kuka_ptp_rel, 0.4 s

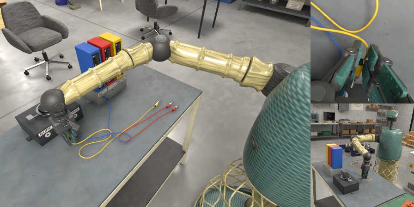R joints 96 19 76 66 98 83 -91, 933 -43 73, 2 -4 -100, 67 74 -1, 13. Torso joints 623. Camera 551 473 804, 3 -73 -68, -100 -7 4

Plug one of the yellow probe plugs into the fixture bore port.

PTP_REL {A1 -2.30, A2 -5.57, A3 0.57, A4 -12.15, A5 0.40, A6 -0.02, A7 -15.29}
GRIP(0.2)
